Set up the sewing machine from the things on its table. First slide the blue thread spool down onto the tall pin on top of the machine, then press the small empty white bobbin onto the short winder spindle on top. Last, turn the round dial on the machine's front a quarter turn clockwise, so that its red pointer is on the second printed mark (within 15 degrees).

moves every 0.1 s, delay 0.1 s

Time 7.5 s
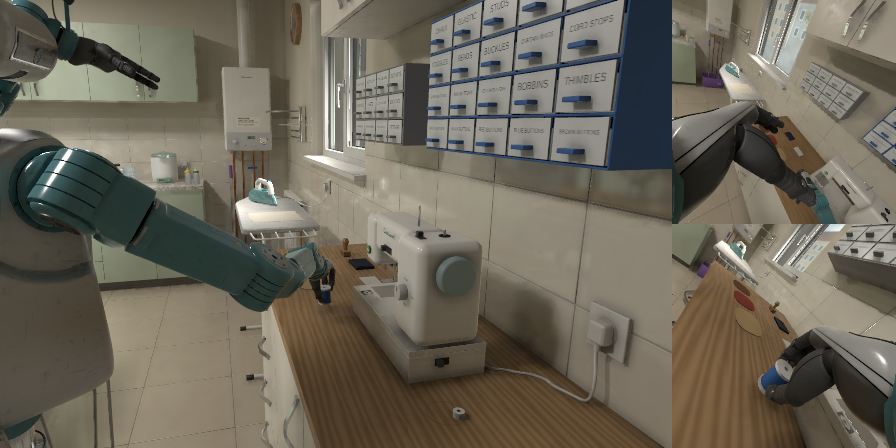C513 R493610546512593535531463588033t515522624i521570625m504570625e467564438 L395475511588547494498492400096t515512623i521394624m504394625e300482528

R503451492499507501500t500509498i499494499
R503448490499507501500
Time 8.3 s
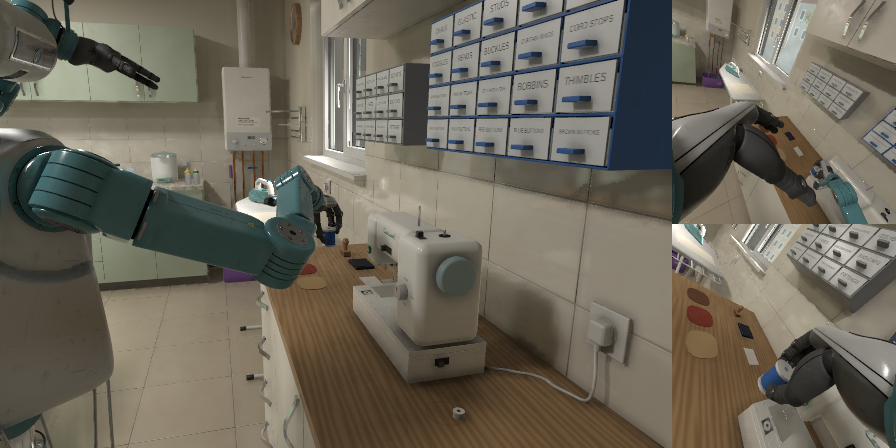C513 R496566538518594531549465579032t515522624i521570625m504569625e477552433 L395474511588547494498492400096t515512623i521394624m504394625e300482528

R506448488499508500500e506476507
R509449486499509500500
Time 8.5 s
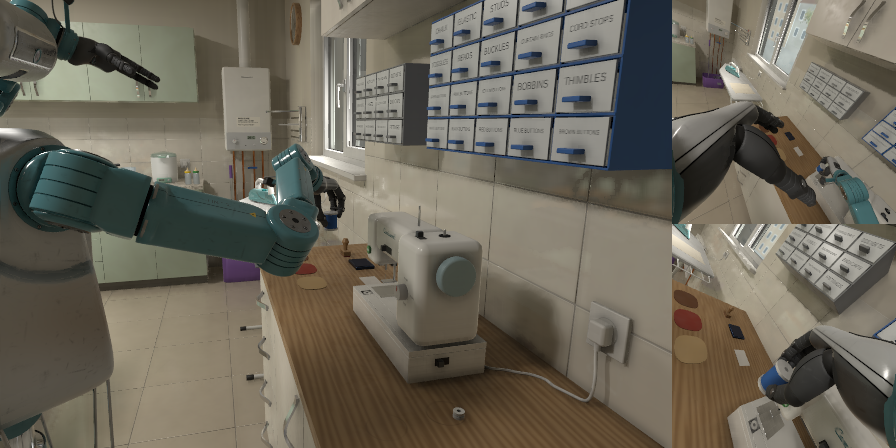C513 R497555535519594529554465576032t515522624i521570625m504569625e479547434 L395475511588547494498492400096t515512623i521394624m504394625e300482528

R514452483499509501500
R522458479499509501500
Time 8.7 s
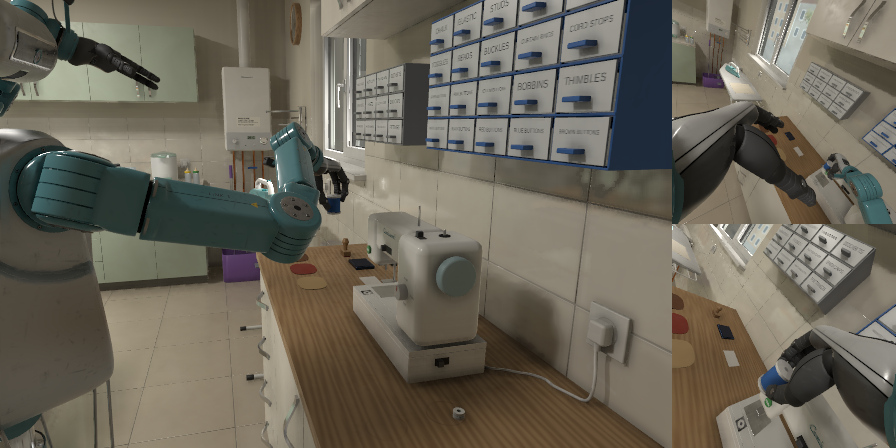C513 R499544532521594527560466573032t515522624i521570625m504569625e480541435 L395475511588547494498491400096t515512623i521394624m504394625e300482528

R529464475499510501500
R535473473499510501500
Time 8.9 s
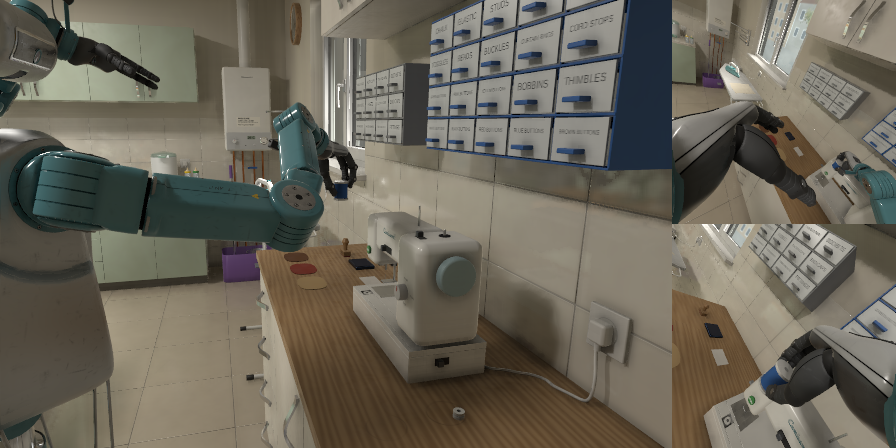C513 R505535527522594525565467569032t515522624i521570625m504569625e481537435 L395474511588547494498492400096t515512623i521394624m504394625e301482528

R540483471499509500500
R543492470499509500500
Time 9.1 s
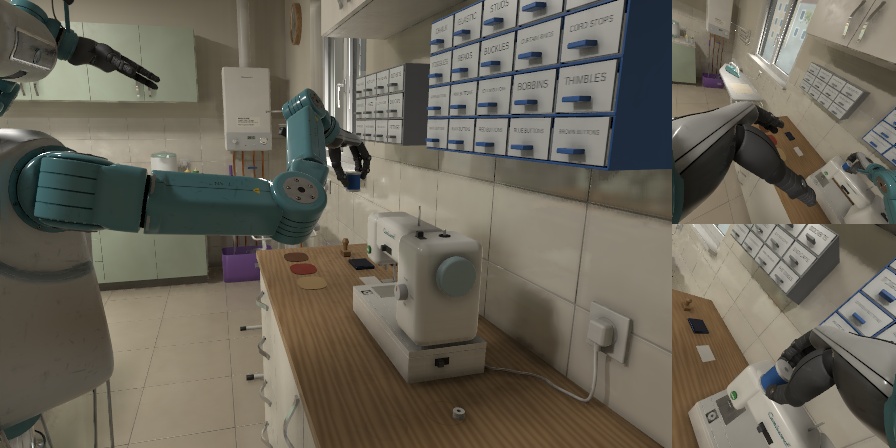C513 R512530521523595523570468564032t515522624i521570625m504569625e483533434 L395475511588547494498492400096t515512623i521394624m504394625e301482528

R545498471499509500500e508493481
R545501471499508500500
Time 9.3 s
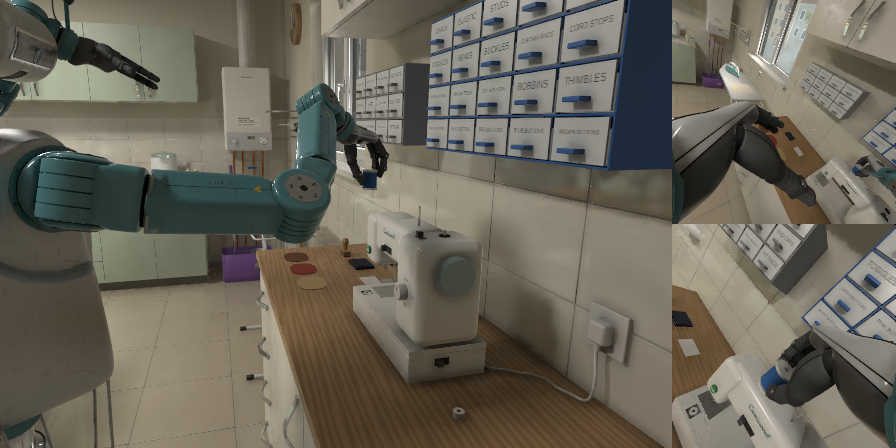C513 R522529514524595521574468559032t515522624i521570625m504569625e484532430 L395475511588547494498492400096t515512623i521394624m504394625e300482528

R544502471499507500500
R540504474499507500500
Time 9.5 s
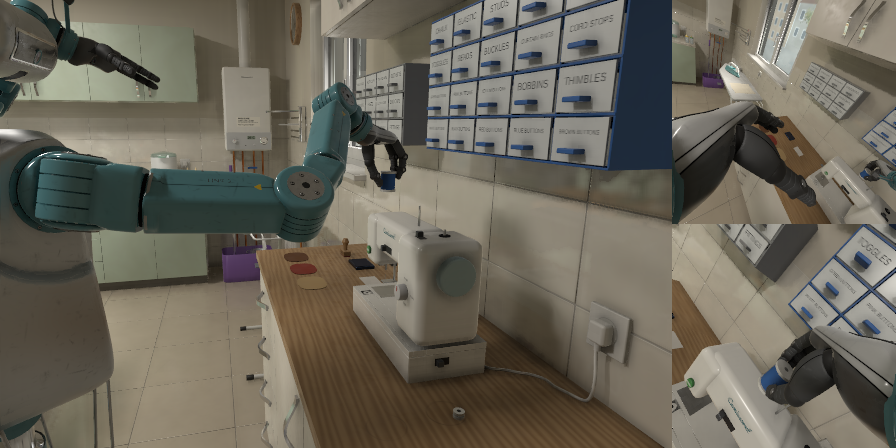C513 R532529507525595518577469555032t515522624i521570625m504569625e486530426 L395475511588547494498491400096t515512623i521394624m504394625e300482528

R534508478500507500500
R525509484500505500500
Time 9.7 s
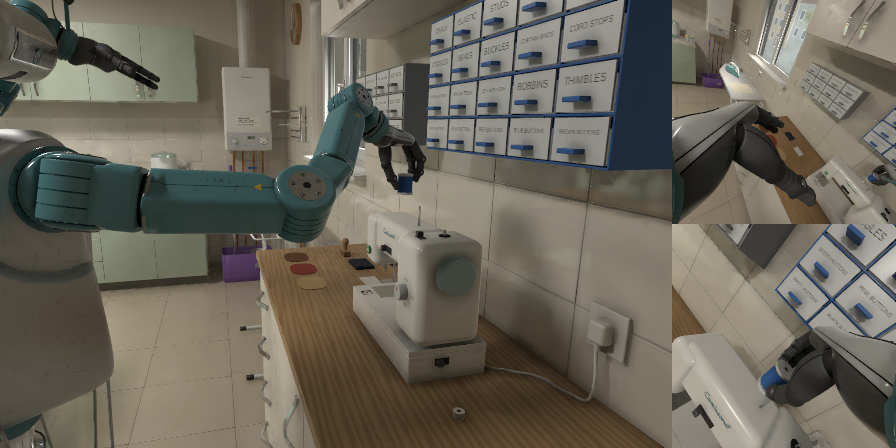C513 R540530502526595517580470552032t515522624i521570625m504569625e487530423 L395474511588547494498492400096t515512623i521394624m504394625e301482528

R516508490500503500500
R508505495
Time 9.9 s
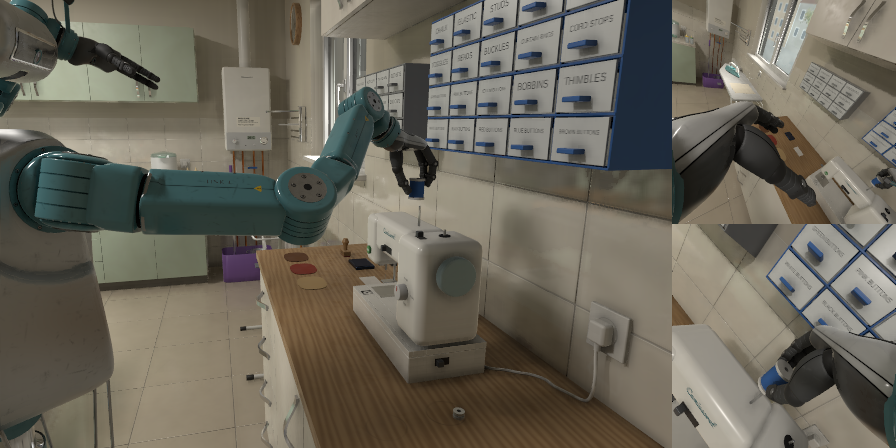C513 R545532499526595516582470549032t515522624i521570625m504569625e487530421 L396475511588547494498492400096t515512623i521394624m504394625e301482528

R503502498500501500500
hold
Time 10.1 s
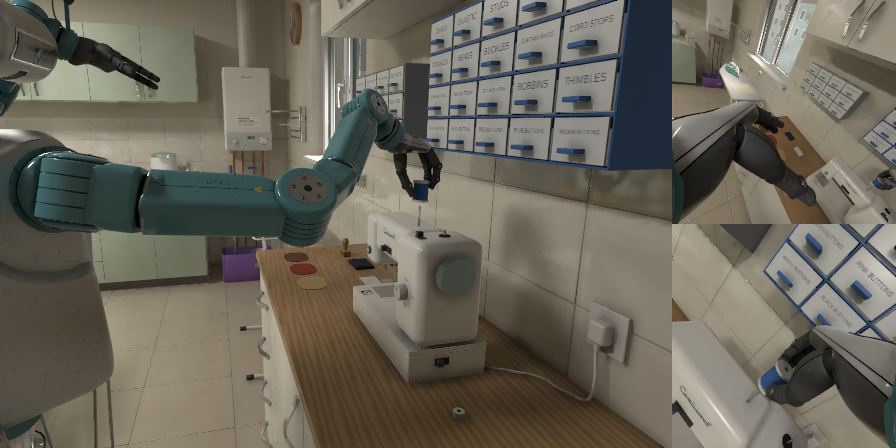C513 R546533498526595516582470548032t515522624i521570625m504569625e487530421 L395475511588547494498492400096t515512623i521394624m504394625e301482528

R500500500
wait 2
R499502500501500499500
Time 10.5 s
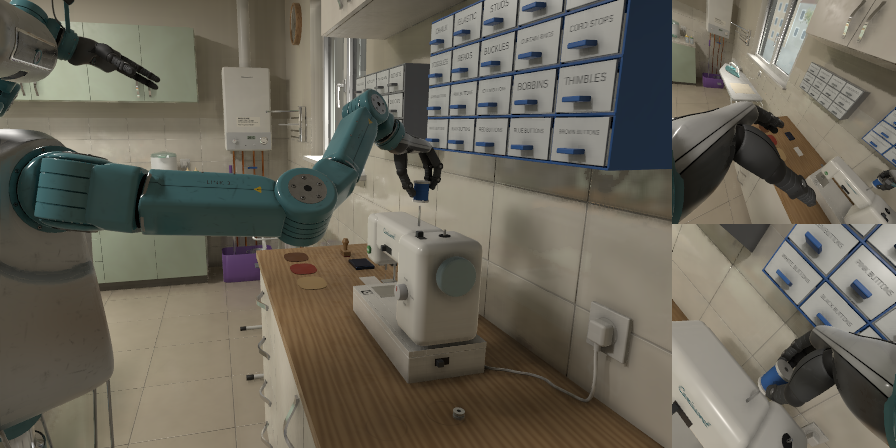C513 R546533498526595516582470548032t515522624i521570625m504569625e487530421 L395475511588547494498492400096t515512623i521394624m504394625e301482528

R498503499501500498500
R499503499501500499500
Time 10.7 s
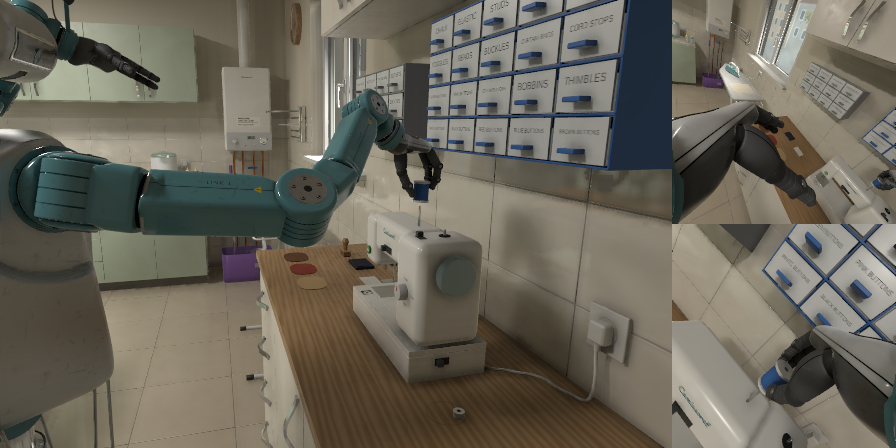C513 R546533498526595516582469548032t515522624i521570625m504569625e487531420 L395475511588547494498492400096t515512623i521394624m504394625e301482528

R500502500
R499502500
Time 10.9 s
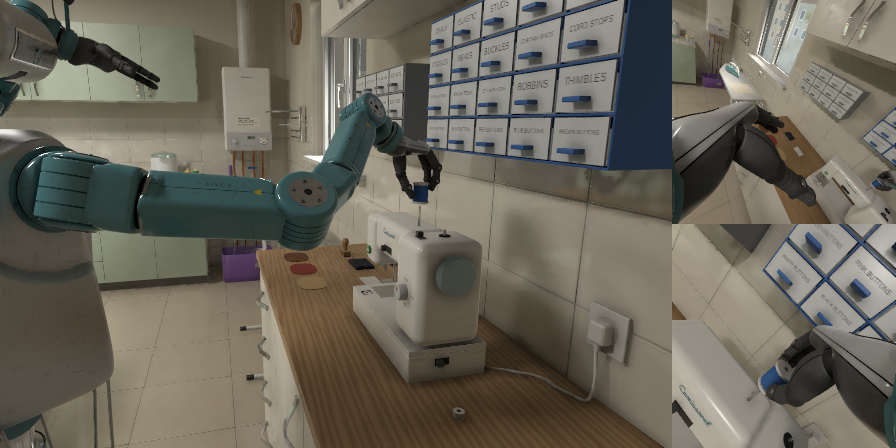C513 R546534498528595517582468547032t515522624i521570625m504569625e487532419 L395475511588547494498492400096t515512623i521394624m504394625e301482528

R499502500
R500503500
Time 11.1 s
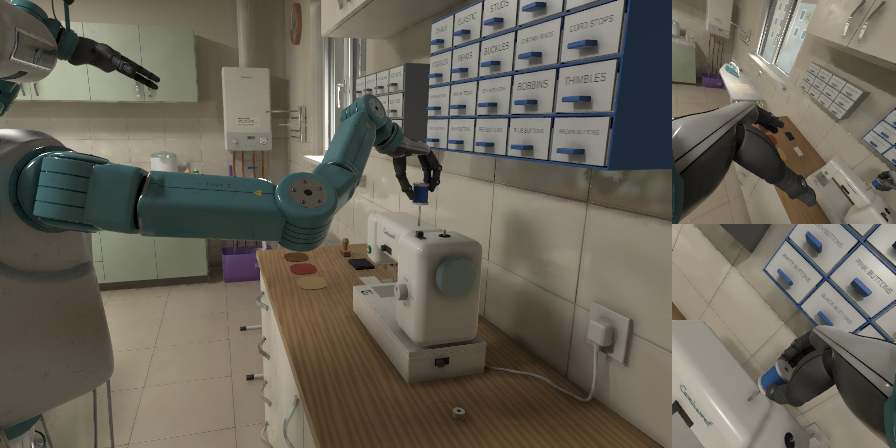C513 R546534498527595517582468547032t515522624i521570625m504569625e487532419 L395475511588547494498492400096t515512623i521394624m504394625e301482528

R500503500
R500503500
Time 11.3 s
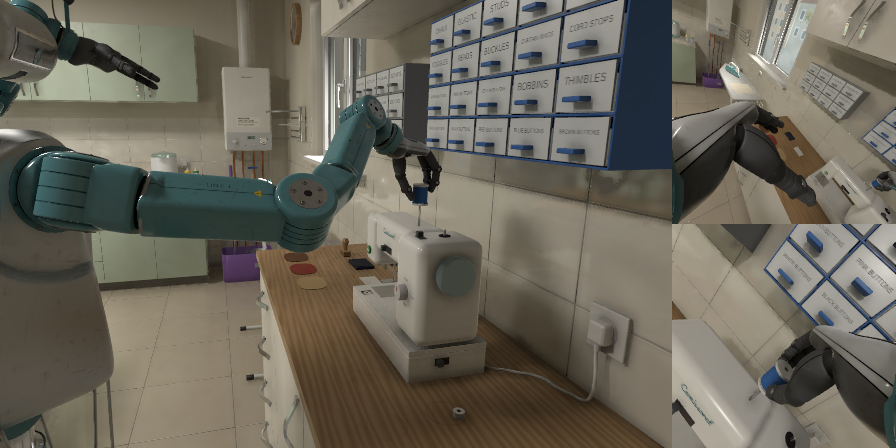C513 R546535498527595517582468548032t515522624i521570625m504569625e487532419 L395475511588547494498492400096t515512623i521394624m504394625e301482528

R500503500
R500504500
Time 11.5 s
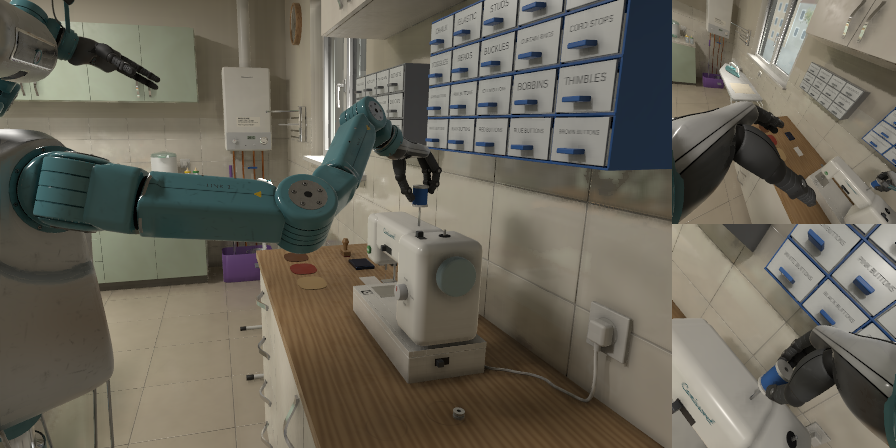C513 R546536498527595517582468548032t515522624i521570625m504569625e487533419 L395475511588547494498492400096t515512623i521394624m504394625e301482528

R500503500
R500502500
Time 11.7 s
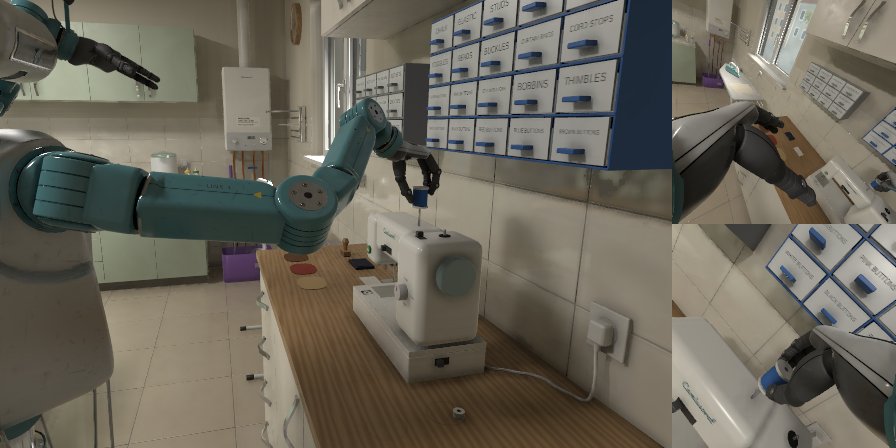C513 R546536498527595517582468548032t515522624i521570625m504569625e487533418 L395475511588547494498492400096t515512623i521394624m504394625e301482528

hold
hold
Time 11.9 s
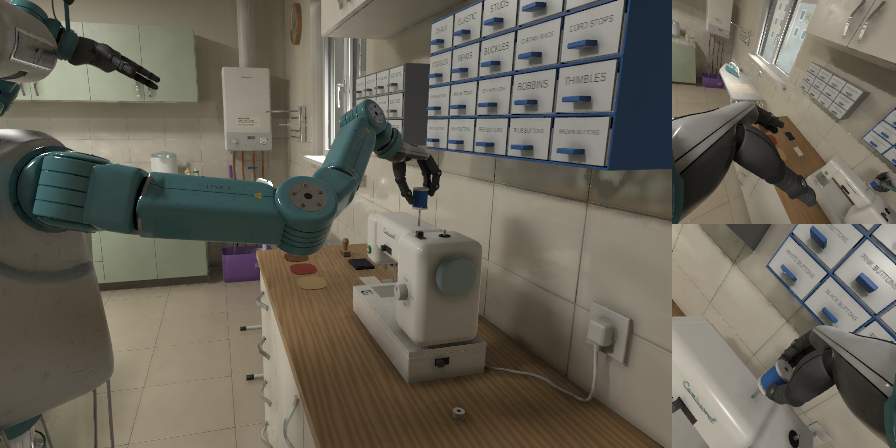C513 R546537498527595517582468547032t515522624i521570625m504569625e487533418 L395475511588547494498492400096t515512623i521394624m504394625e301482528

hold
R500505500
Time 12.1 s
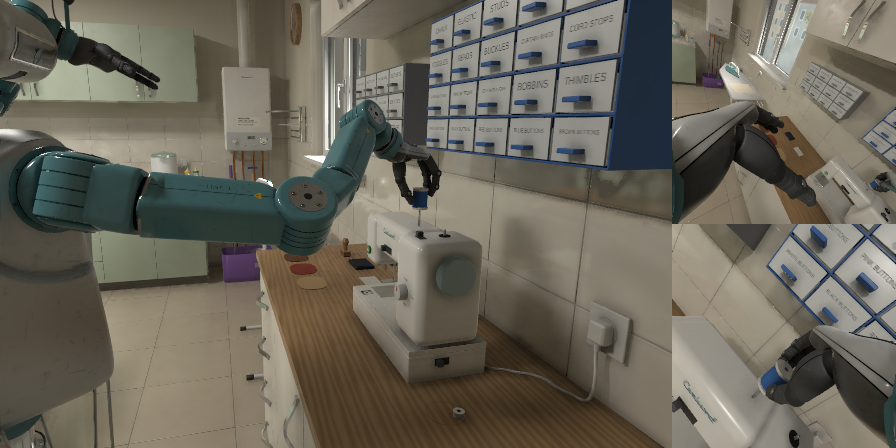C513 R546537498527595517582468547032t515522624i521570625m504569625e487533418 L395475511588547494498492400096t515512623i521394624m504394625e301482528

R500510500
R500514500
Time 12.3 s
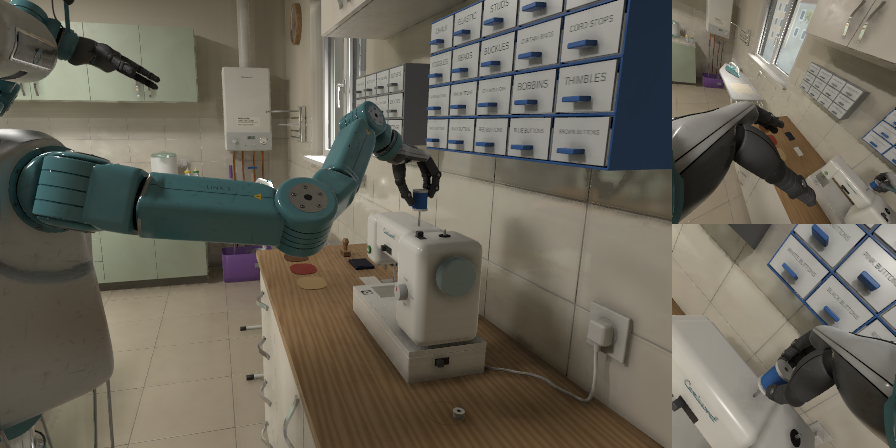C513 R546538498527595517582468547032t515522624i521570625m504569625e487534418 L395475511588547494498492400096t515512623i521394624m504394625e301482528

R501514500
R501514500
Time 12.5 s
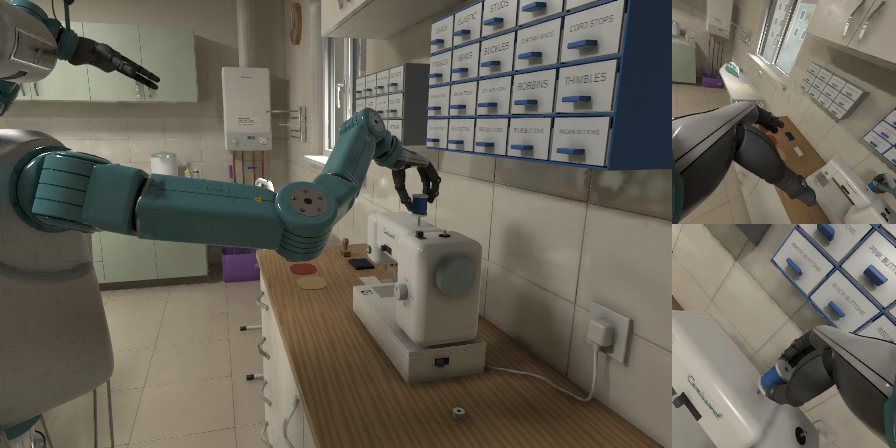C513 R546541498527595517582468548032t515522624i521570625m504569625e487535417 L395475511588547494498492400096t515512623i521394624m504394625e301482528

R500513500
R500511500
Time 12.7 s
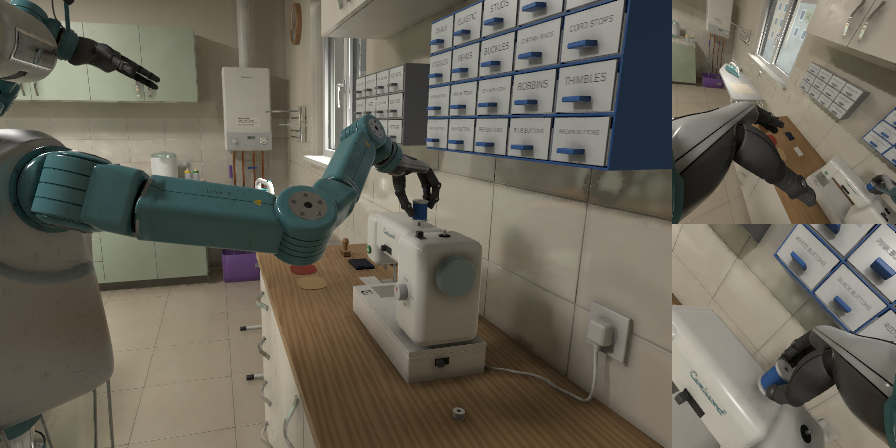C513 R546544498527595517582468548032t515522624i521570625m504569625e487536417 L395475511588547494498492400096t515512623i521394624m504394625e301482528

R500507500
R500504500
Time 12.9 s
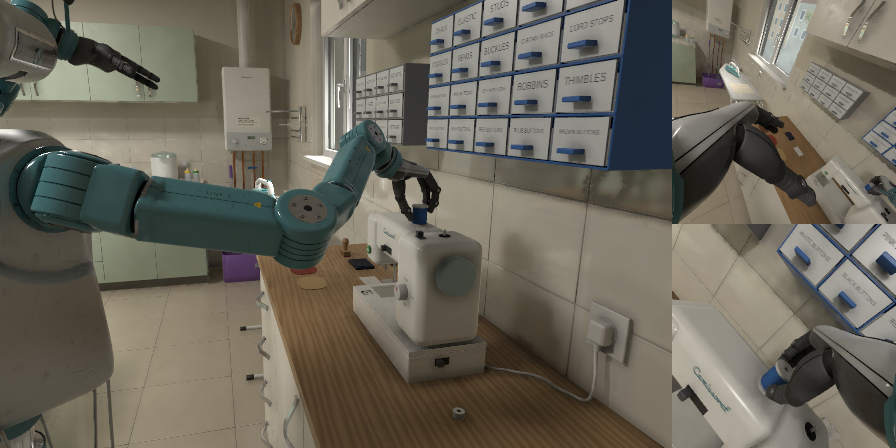C513 R546546498527595517582468547032t515522624i521570625m504569625e487538416 L395475511588547494498492400096t515512623i521394624m504394625e301482528

hold
hold
R500500500t500508499i500495499m500498500
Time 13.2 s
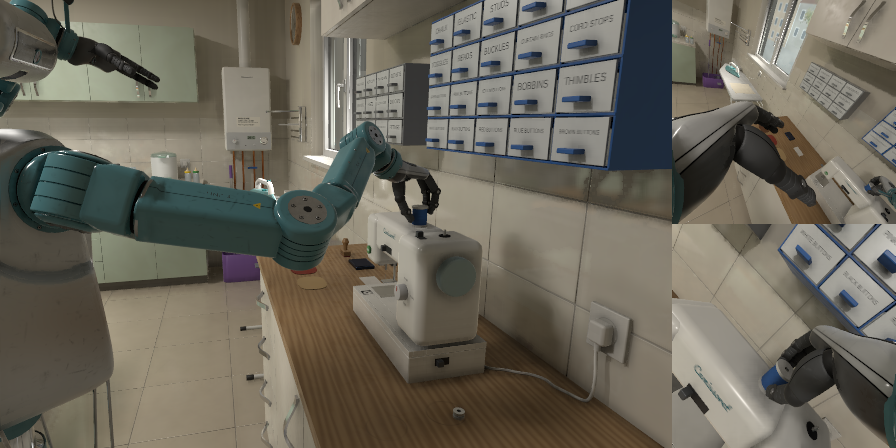C513 R546547498527595517582468547032t515523624i521570625m504569625e487538416 L395475511588547494498492400096t515512623i521394624m504394625e301482528

Rt500503500i500498500m500499500
R500499500t500499500i500501500m500501500
R500498500t500499500i500501500m500501500
R500498500t500498500i500502500m500502500
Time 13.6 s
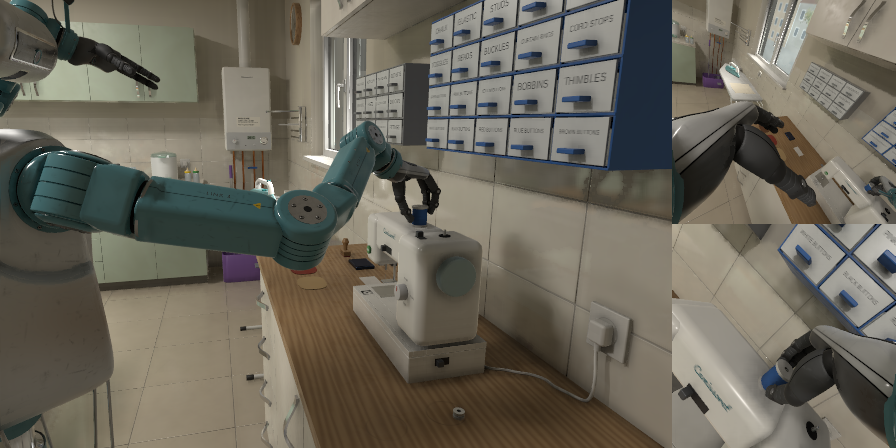C513 R546547498527595517582468548034t515522625i521571626m504570625e487538416 L395475511588547494498492400096t515512623i521394624m504394625e301482528

R500496500t500498500i500502500m500503500
R500488500t500495500i500506500m500506500
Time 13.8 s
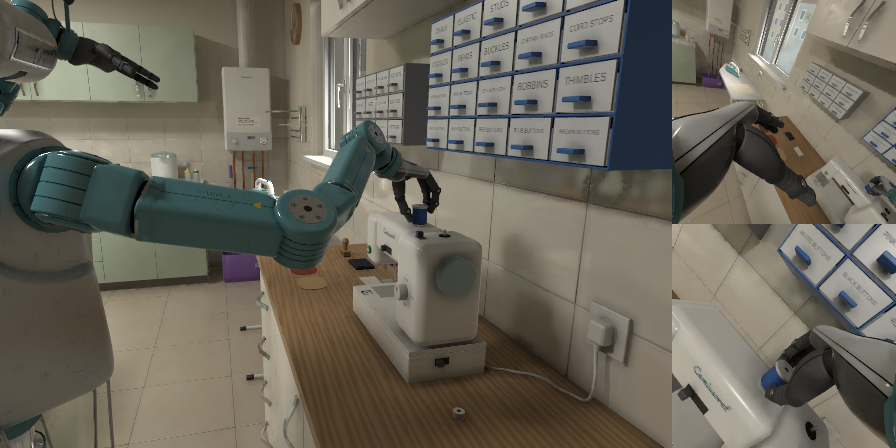C513 R546546498527595517582468548036t515521625i521572626m504571625e487538416 L395475511588547494498492400096t515512623i521394624m504394625e301482528

R500478498t500490500i500511500m500511500
R501472487501502501500t500488500i500513500m500513500e503486495
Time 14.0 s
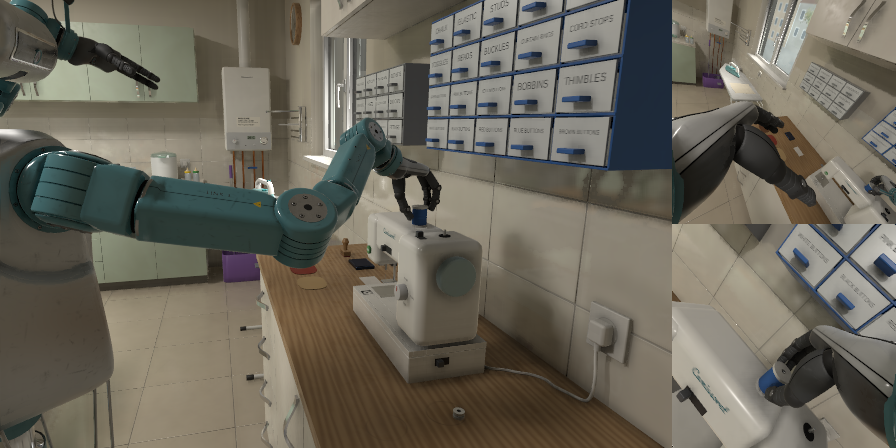C513 R546544498527595517582468548040t515519625i521574626m504574625e487537416 L395475511588547494498492400096t515512623i521394624m504394625e301482528

R502472474502505502500e504487483
R504482460503507502500
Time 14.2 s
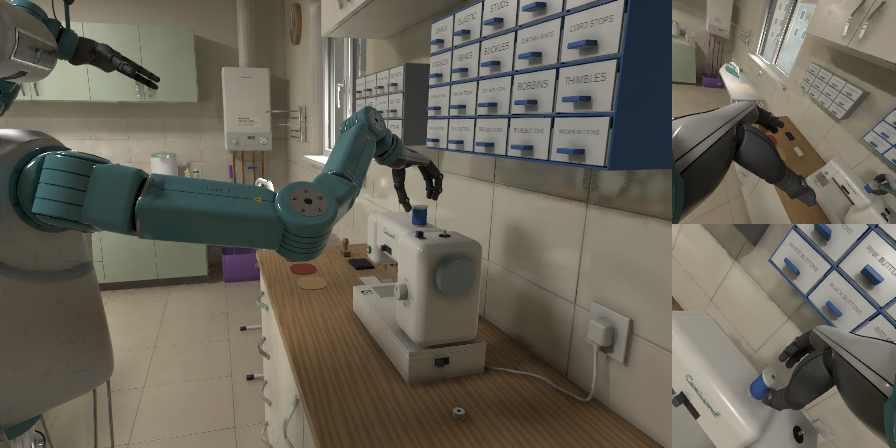C513 R546538496527595517583468546056t515511625i521583626m504582625e488534416 L395475511588547494498491400096t515512623i521394624m504394625e301482528

R505495450503508503500
R506502446503508504500
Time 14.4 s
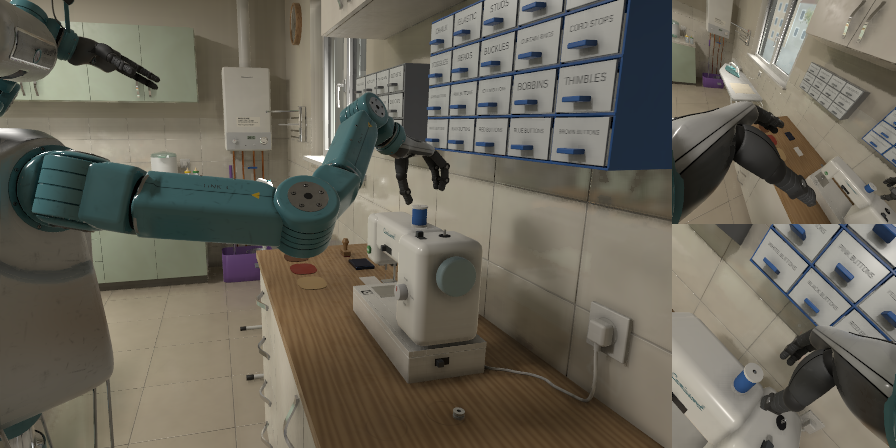C513 R547534487527595518585468541064t515507625i521587626m504586625e489532410 L395475511588547494498492400096t515512623i521394624m504394625e300482528

R506502446503509504500
R505502446503509504500
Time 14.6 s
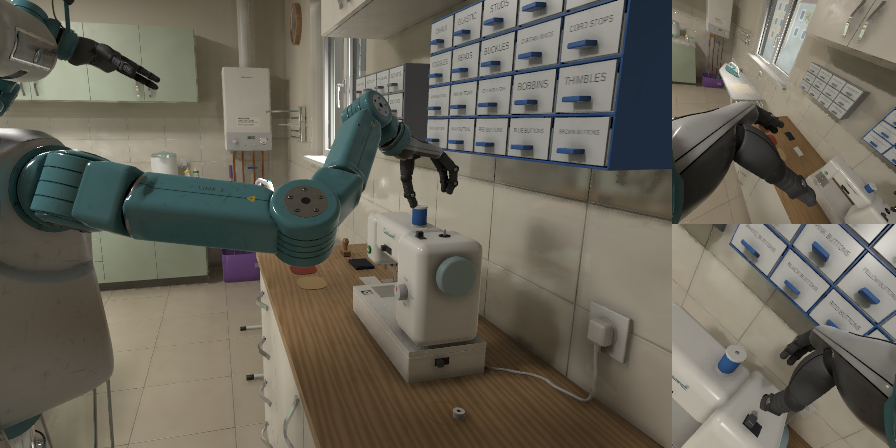C513 R548534476525595519588469535065t515507625i521587626m504586625e489532400 L396475511588547494498491400096t515512623i521394624m504394625e300482528

R505503445503509504500
R505505445503509505500
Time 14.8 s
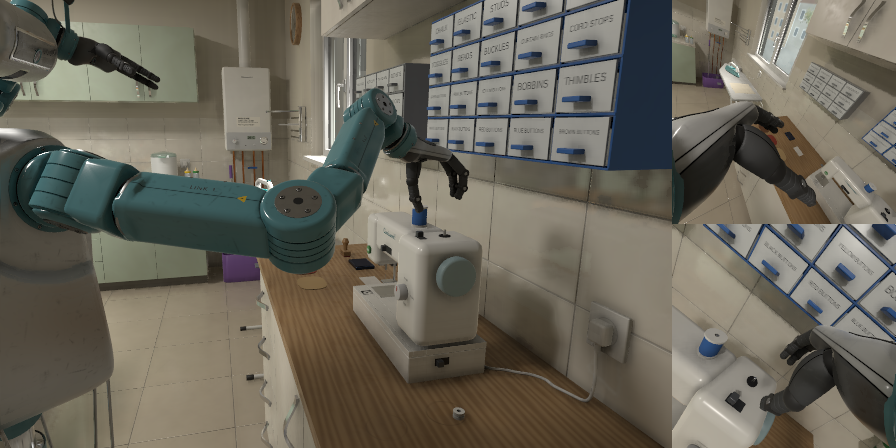C513 R549535464524595519591471528065t515507625i521587626m504586625e488531389 L395475511588547494498491400096t515512623i521394624m504394625e300482528

R505508447504510505500
R505515450504510505500e476454452
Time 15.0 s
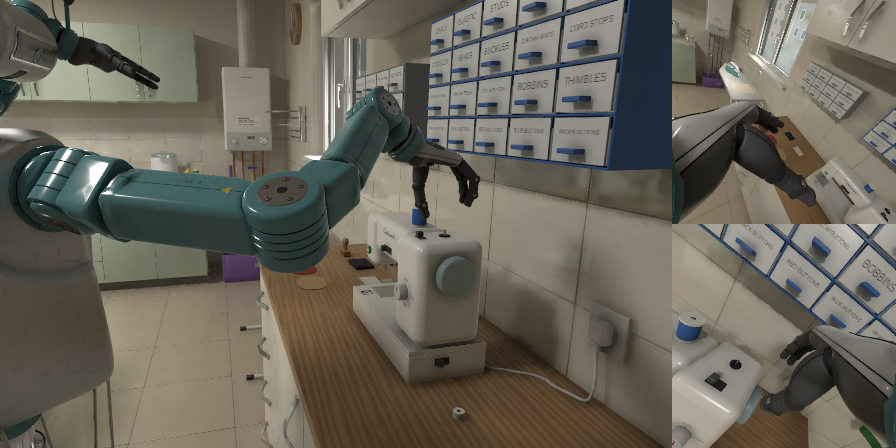C513 R550536452522595520594473521065t515507625i521587626m504586625e485525377 L396475511588547494497491400096t515512623i521394624m504394625e300482528

R504523453504511505500e475458463
R504532458505512505500e479471474
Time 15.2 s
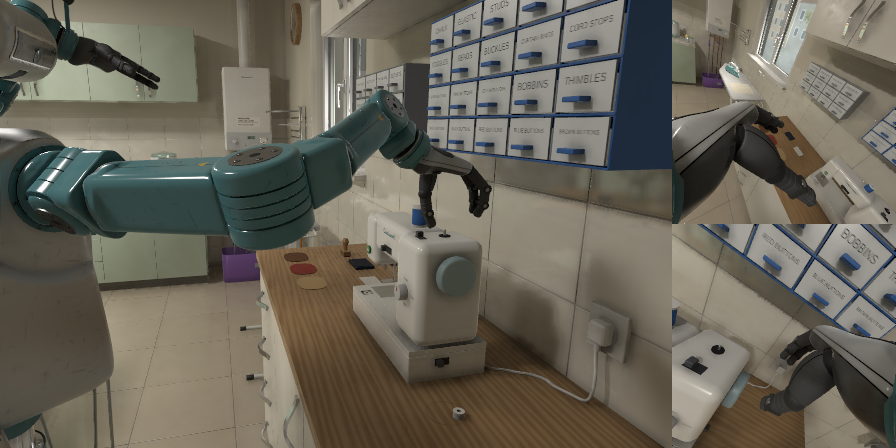C513 R551539442521595521596476514065t515507625i521587626m504586625e480515367 L395474511588547494498492400096t515512623i521394624m504394625e300482528

R503541466504512505500
R502547475504511505500
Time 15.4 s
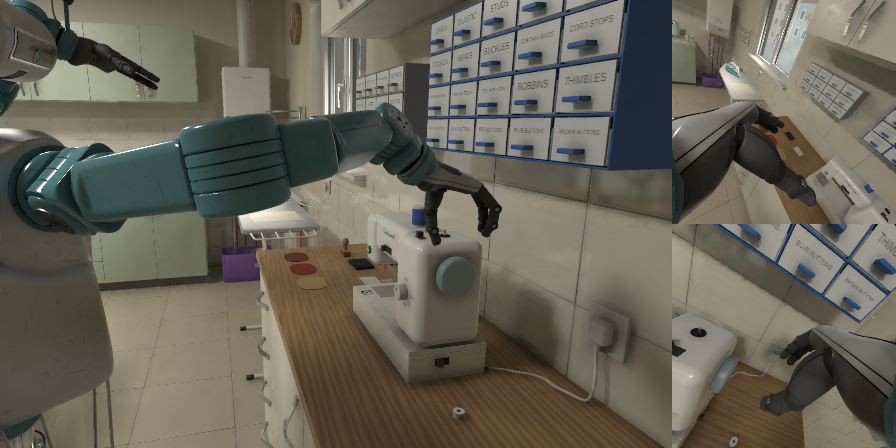C513 R551545433520595523598479504065t515507625i521587626m504586625e475508361 L395475511588547494498491400096t515512623i521394624m504394625e300482528

R501552483504510504500
R501553490503510504500
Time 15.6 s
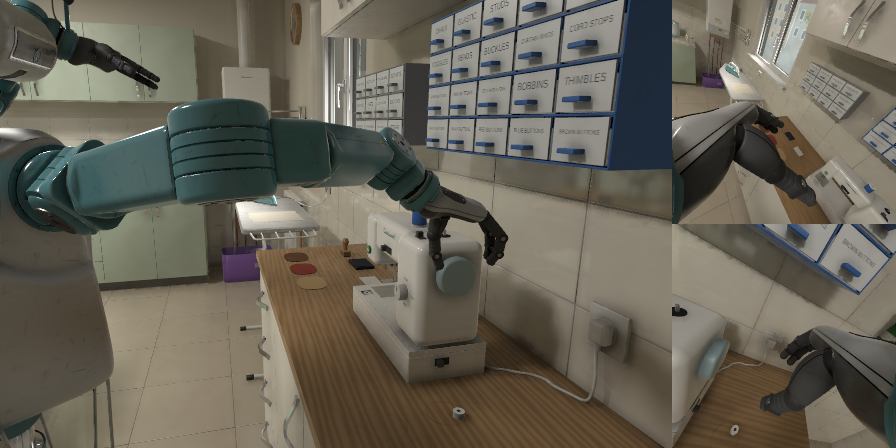C513 R552555427518595525598483495065t515507625i521587626m504586625e473507359 L395474511588547494498492400096t515512623i521394624m504394625e300481528

R501554495503509504500
R500555496503509504500
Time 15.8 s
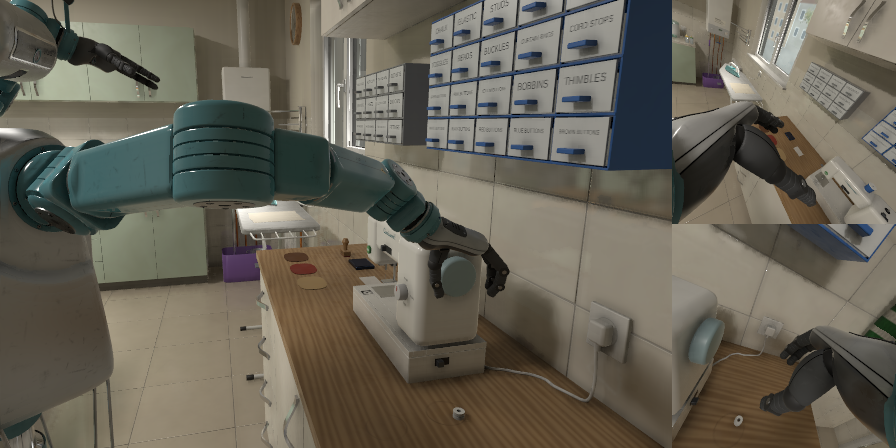C513 R552567425517595526598486488065t515507625i521587626m504586625e474508359 L395475511588547494498492400096t515512623i521394624m504394625e300481528

R500554496503509503500
R500554496503509503500
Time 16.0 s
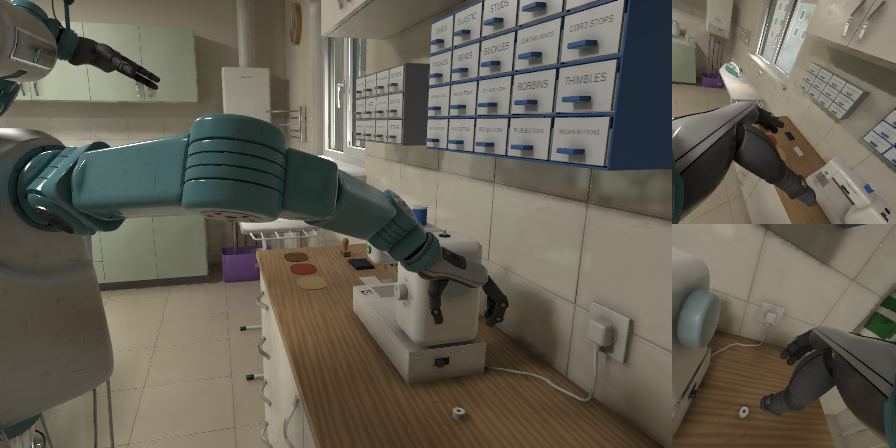C513 R552578424516595527598489481065t515507625i521587626m504586625e476512361 L396475511588547494498491400096t515512623i521394624m504394625e300481528

R500553497503509504500
R500550497503509503500
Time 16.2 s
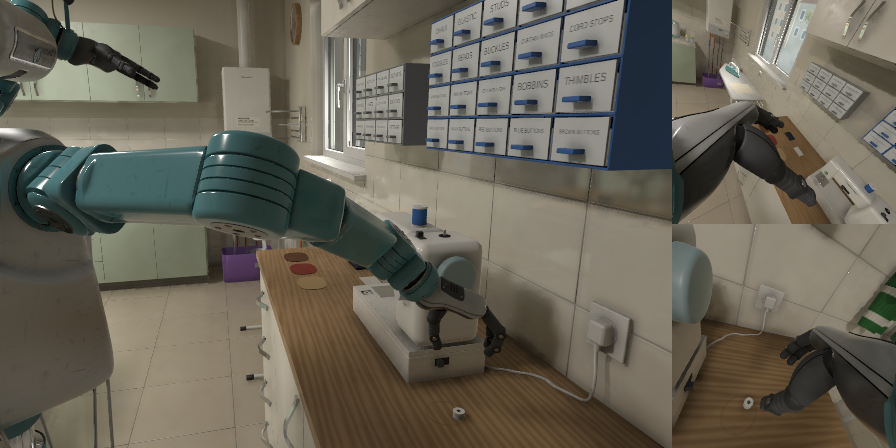C513 R552590423516595528596492474065t515507625i521587626m504586625e478516364 L395475511588547494498492400096t515512623i521394624m504394625e300481528

R500544498503507503500
R499533499502505502500
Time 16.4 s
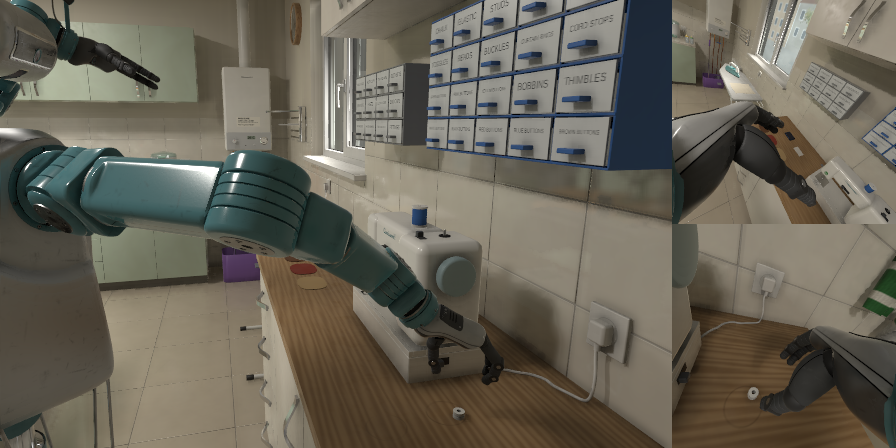C513 R552601422515594530594495468065t515507625i521587626m504586625e480521367 L395475511588547494498492400096t515512623i521394624m504394625e300481528

R500521500501504501500
R500510500
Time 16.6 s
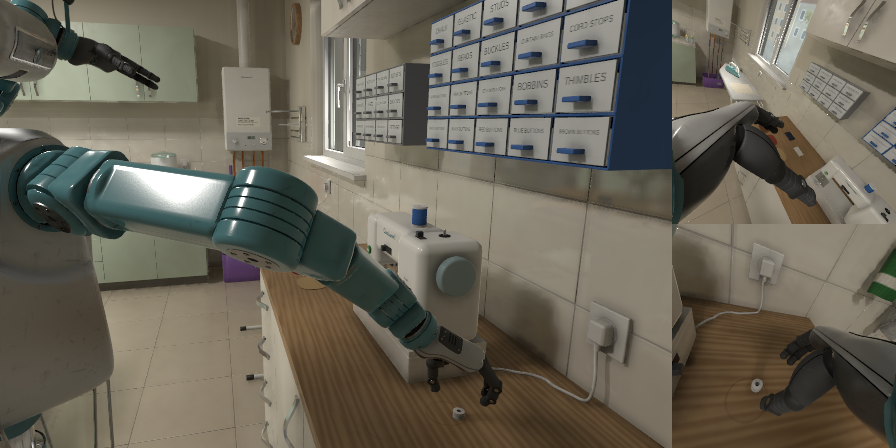C513 R552609422514594531593498464065t515507625i521587626m504586625e482525369 L396475511588547494498492400096t515512623i521394624m504394625e300481528

R500504500
hold
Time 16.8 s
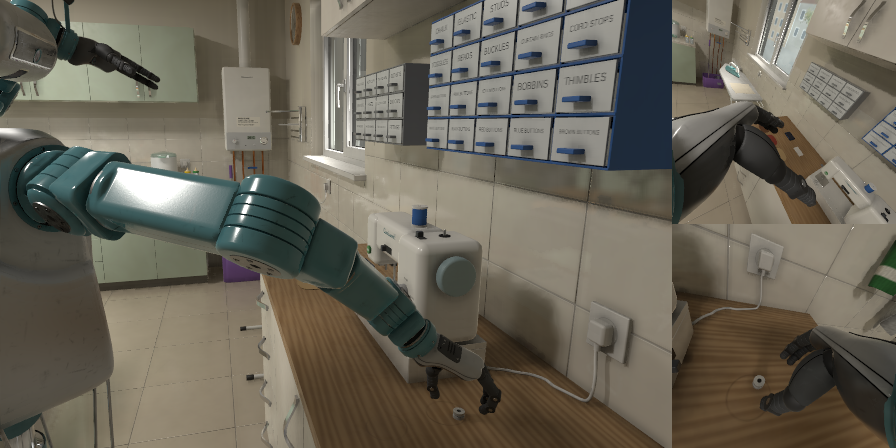C513 R552611422515594531593498462065t515507625i521587626m504586625e482527370 L395475511588547494498492400096t515512623i521394624m504394625e300481528

hold
hold
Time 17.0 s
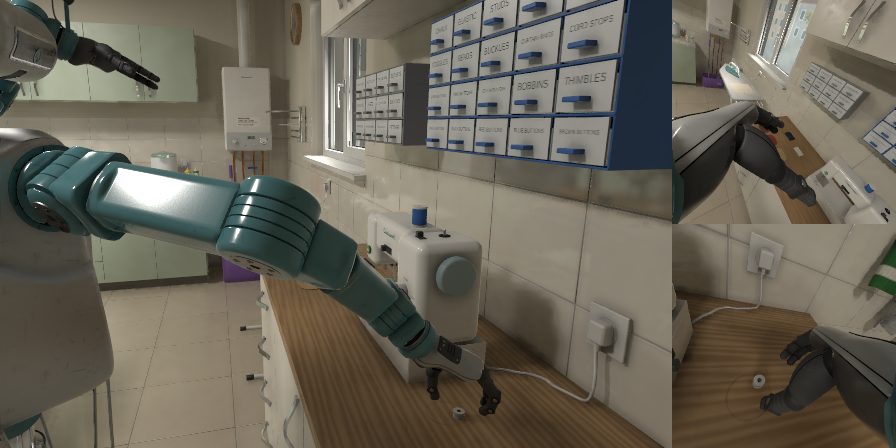C513 R552612422515594531593498462065t515507625i521587626m504586625e482527371 L395475511588547494498492400096t515512623i521394624m504394625e300481528

Ri500501500
Rt501495500i499506500m500489498
Rt501489500i497512500m501467480
Rt500484499i495512499m502461461
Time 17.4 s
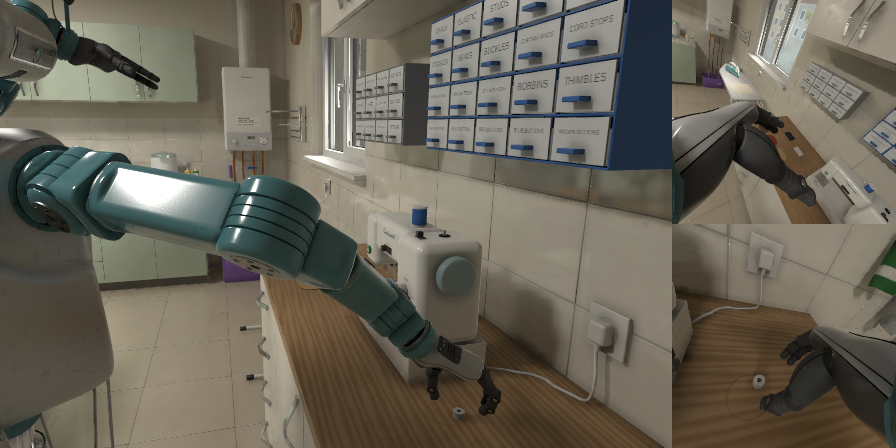C513 R552612422515594531593498462066t515506625i521589626m504584625e482527370 L395475511588547494498492400096t515512623i521394624m504394625e300481528

Rt500486498i496512498m502473459
hold
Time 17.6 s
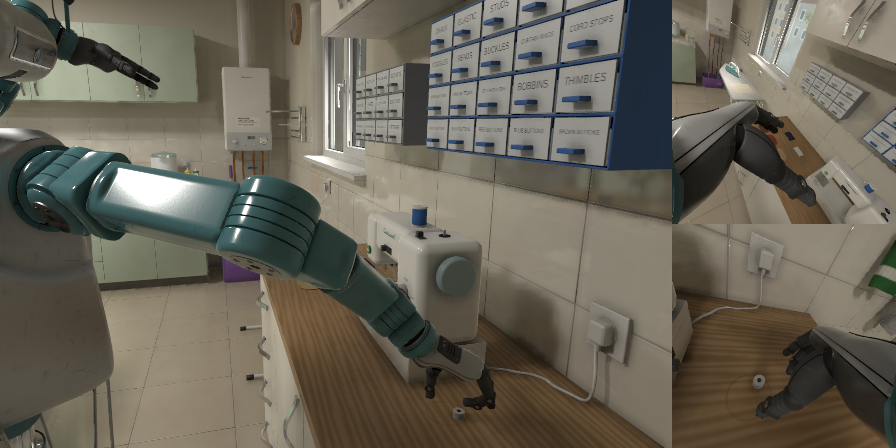C513 R552612422515594531593498462065t515496625i518599626m505553604e482527370 L395475511588547494498492400096t515512623i521394624m504394625e300481528

Ri499504499
Rm500499494
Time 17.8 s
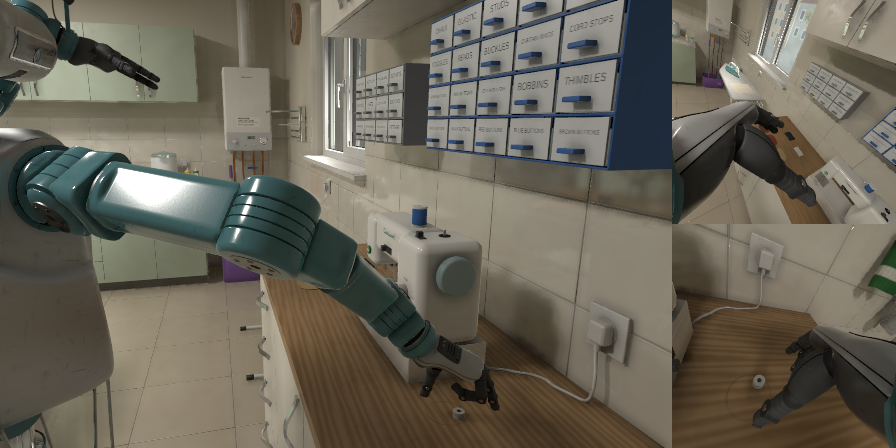C513 R552612422515594531593498462070t515489623i516605624m506544581e482527370 L395475511588547494498492400096t515512623i521394624m504394625e300481528

Rm500500495
R501503503t500511502i500495502
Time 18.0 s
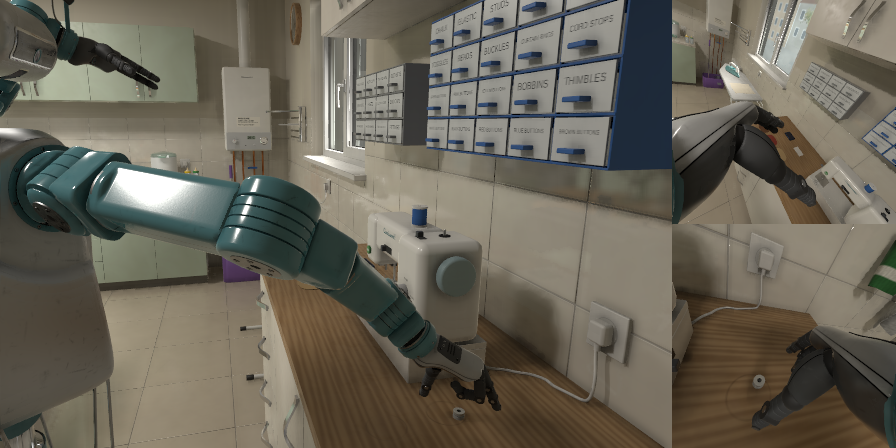C513 R552612422515594531593498462072t515488623i515606624m506543578e482527370 L395475511588547494498492400096t515512623i521394624m504394625e300481528

R503508508t500516502i500489502
R505514512t500515501i500489501
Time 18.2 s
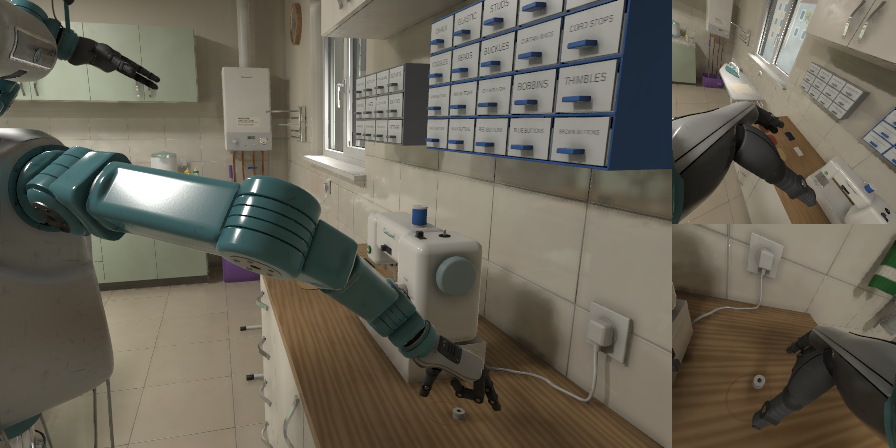C513 R552612423515594531593498462069t515490624i515605624m506543574e482528371 L395475511588547494498492400096t515512623i521394624m504394625e300481528

R505519512t500511500i500489500
R503519508t500510500i500489500
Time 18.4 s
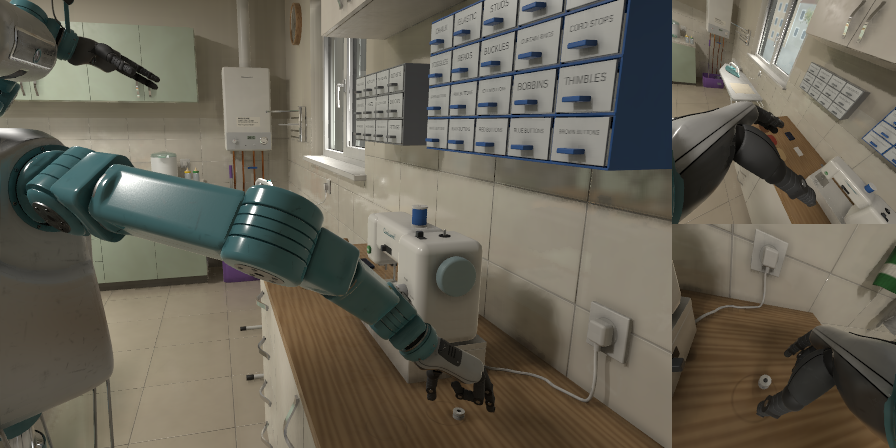C513 R553615425514594531593498462052t515502625i515595626m506543574e483531373 L395475511588547494498492400096t515512623i521394624m504394625e300481528

R501514504t500512500i500488500
R500508501t500512500i500488500
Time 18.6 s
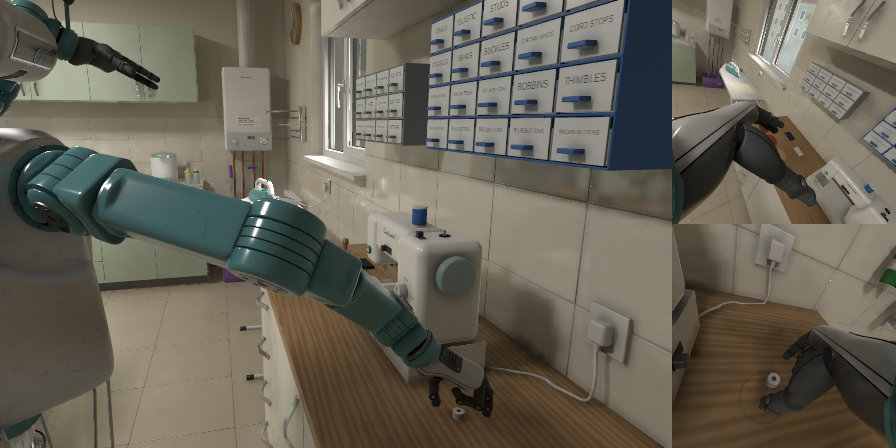C513 R554619427514594531593498462043t515508625i515589626m506543574e483535376 L396475511588547494498491400096t515512623i521394624m504394625e300481528

R500504500t500509500i500489500
Rt500500499i500498500
